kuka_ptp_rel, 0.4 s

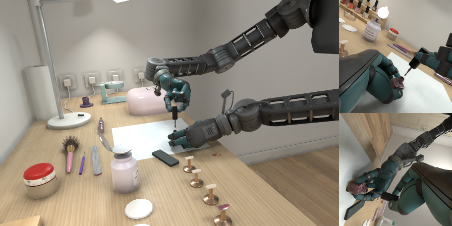R joints 35 46 -26 71 121 -78 -157, 613 -290 853, 70 58 -41, -64 77 0, 4, tips 15 33 124, 16 61 125, 7 43 68, -10 41 60. L joints 49 -12 -75 46 -15 -21 139, 618 -283 764, 18 -87 -45, -98 -20 0, 21, tips 14 -30 123, 24 -66 125, 6 -67 125, -10 -43 55. Torso joints 334. Base. Camera 1034 249 1067, -56 -76 -31, -79 61 -5

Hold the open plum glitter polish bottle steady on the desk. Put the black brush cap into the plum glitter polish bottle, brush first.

R: PTP_REL {A1 -0.30, A2 -0.53, A3 0.15, A4 -0.93, A5 0.17, A6 0.40, A7 0.11}
R: GRIP(0.0)
L: GRIP(6.7)
L: SET_thumb({thumb_x 0.0, thumb_y 1.1, thumb_z 1.0})
L: SET_index({index_x 0.4, index_y -1.0, index_z 1.0})
L: SET_middle({middle_x 0.5, middle_y -1.0, middle_z 0.3})
